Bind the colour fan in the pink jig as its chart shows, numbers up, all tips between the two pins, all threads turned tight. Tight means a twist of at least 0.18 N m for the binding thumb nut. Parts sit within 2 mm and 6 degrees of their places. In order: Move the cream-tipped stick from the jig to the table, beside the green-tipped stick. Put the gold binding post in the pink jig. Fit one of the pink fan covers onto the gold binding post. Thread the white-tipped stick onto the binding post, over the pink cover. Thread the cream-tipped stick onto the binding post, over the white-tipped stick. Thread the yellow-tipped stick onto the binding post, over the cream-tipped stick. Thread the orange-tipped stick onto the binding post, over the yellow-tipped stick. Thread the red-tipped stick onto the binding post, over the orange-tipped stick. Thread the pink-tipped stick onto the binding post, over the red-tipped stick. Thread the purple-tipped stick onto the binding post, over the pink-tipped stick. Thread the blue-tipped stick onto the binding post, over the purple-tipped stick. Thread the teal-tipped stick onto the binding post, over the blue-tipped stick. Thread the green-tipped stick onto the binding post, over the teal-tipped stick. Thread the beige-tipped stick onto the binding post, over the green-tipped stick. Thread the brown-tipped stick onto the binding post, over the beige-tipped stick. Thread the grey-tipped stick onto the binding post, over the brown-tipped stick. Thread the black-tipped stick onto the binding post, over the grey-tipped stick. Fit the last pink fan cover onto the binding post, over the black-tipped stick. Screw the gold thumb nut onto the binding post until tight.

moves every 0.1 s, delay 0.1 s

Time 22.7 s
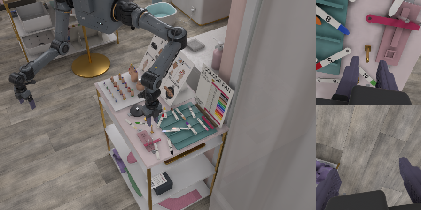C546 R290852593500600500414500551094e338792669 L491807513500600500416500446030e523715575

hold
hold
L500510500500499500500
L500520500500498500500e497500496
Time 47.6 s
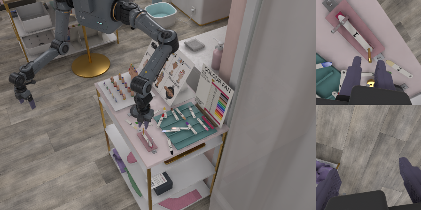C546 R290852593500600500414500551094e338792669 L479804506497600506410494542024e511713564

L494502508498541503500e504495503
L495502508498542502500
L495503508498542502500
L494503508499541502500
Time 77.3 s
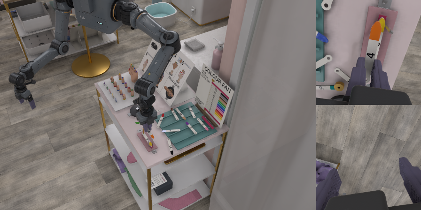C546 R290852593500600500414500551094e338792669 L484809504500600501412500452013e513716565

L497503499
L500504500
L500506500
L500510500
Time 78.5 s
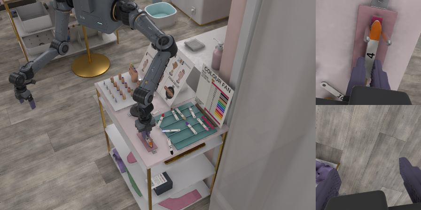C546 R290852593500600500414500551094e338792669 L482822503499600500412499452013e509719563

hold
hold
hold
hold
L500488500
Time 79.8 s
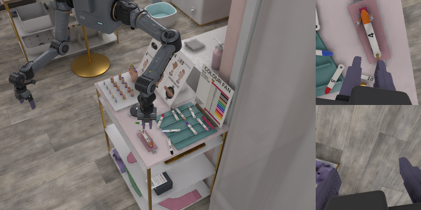C546 R290852593500600500414500551094e338792669 L485806507498600502400498508024e516714567

L507505509502540503500
L507504509501540503500
L507505509500540503500
L507505509500540504500
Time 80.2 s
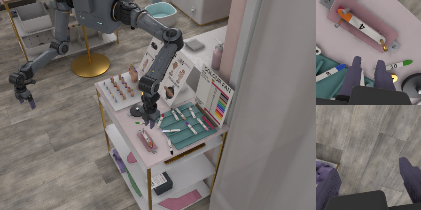C546 R290851593500600500414500551094e338792669 L488808511496600506424493565024e518714569

L507505509501540504500
L507505509500540504500
L507504509500540505500
L508504510500540505500
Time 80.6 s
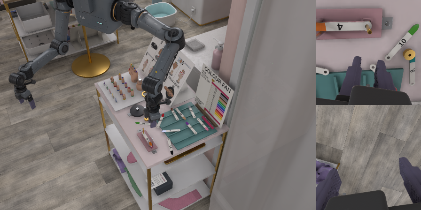C546 R290851593500600500414500551094e338792669 L491810515495599509477490597024e520714571

L507505509499540505500
L507505509499540505500
L507505509499540506500
L507505509499540506500
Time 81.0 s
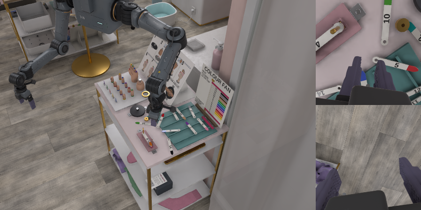C546 R290852593500600500414500551094e338792669 L494812519493599512538492592024e522715574

L507504509499540506500
L507504509499540507500e504498503
L507505509499540508500e504498503
L507504508499539508500e503499503
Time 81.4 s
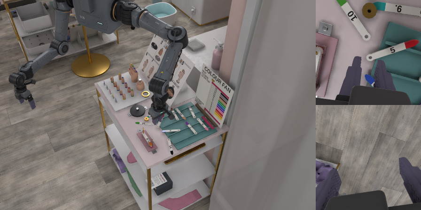C546 R290851593500600500414500551094e338791669 L497814523492598515585499552024e524715576

L507504509498539508500
L507504508498538508500
L506504508498535507500
L505503506498527506500
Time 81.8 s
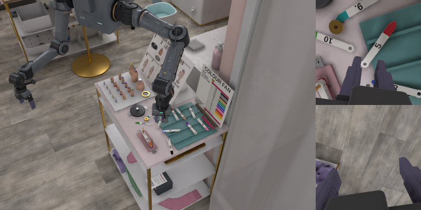C546 R290852593500600500414500551094e338792669 L500816527490598518599512495024e526715577

L503502504499519504500
L502501502500510502500
hold
hold
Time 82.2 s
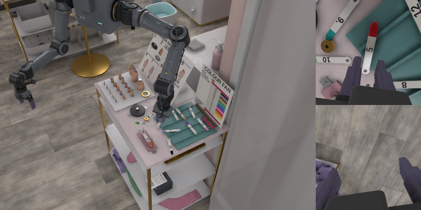C546 R290852593500600500414500551094e338792669 L502817529489597520592517465024e526715578

hold
L500506506499499499500
L501512510499498499500
L501514509
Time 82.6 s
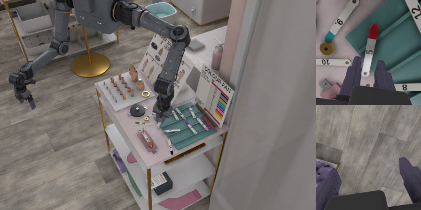C546 R290851593500600500414500551094e338792669 L502819531490598519592517465024e527716579

L500513505
L499509502
L499505501
hold
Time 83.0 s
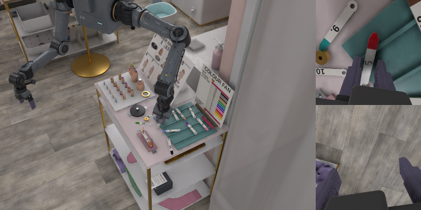C546 R290851593500600500414500551094e338792669 L502824533490598519593516466024e527716579

L500501500
L500501500500500499476
hold
hold
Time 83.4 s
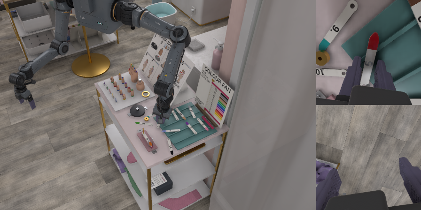C546 R290852593500600500414500551094e338792669 L502824533490598519593516466024e527716579

hold
hold
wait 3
L501489500
L501477500500498500500
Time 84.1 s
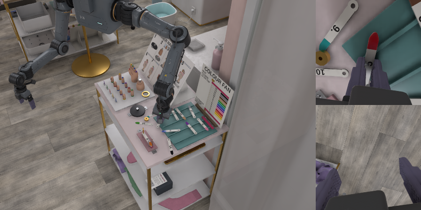C546 R290852593500600500414500551094e338792669 L502824533490598519593516466013e527716579

L498470496500488498500
L497471493501476495500
L495479491502468493500
L494489490502463493500
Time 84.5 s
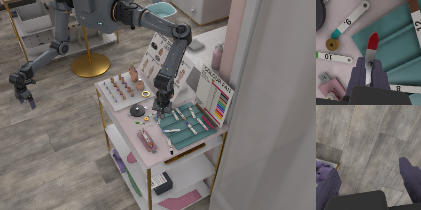C546 R290852593500600500414500551094e338792669 L501812531490598517598512485013e530715582

L494494489502461493500
L495497489502461493500
L495498490502462493500
L494498490501461493500
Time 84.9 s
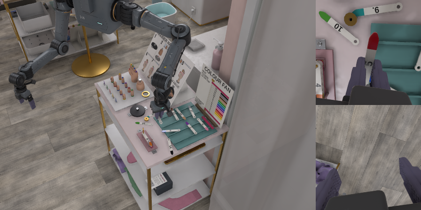C546 R290852593500600500414500551094e338792669 L499809526492598515591501542013e528715580

L495499489501461493500
L495499489501461494500
L494499489500460494500
L495499490500461494500e495497493
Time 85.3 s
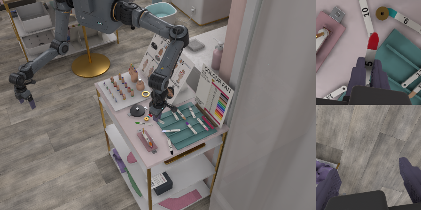C546 R290852593500600500414500551094e338792669 L496808522493599512550493586013e525715577

L494499489500461495500e494497493
L494498489500460495500e495497494
L495498490500460496500
L495498489500461496500
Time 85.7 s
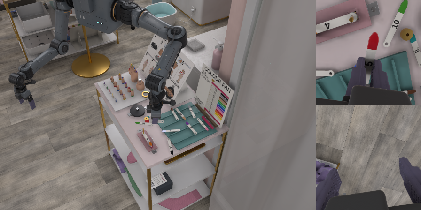C546 R290852593500600500414500551094e338791669 L494808517495599509490490599013e523714574

L495500489500461496500
L494499489500460496500
L494498490500460497500
L495499490499460497500
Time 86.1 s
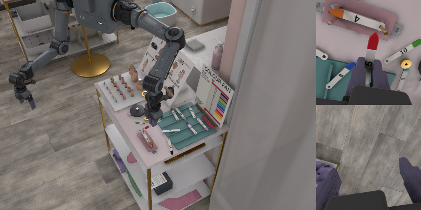C546 R290852593500600500414500551094e338792669 L491807512497600506435493575013e520714571

L495499489499461497500
L495499489499461497500e493497494
L494498489499460498500
L494498489498460498500
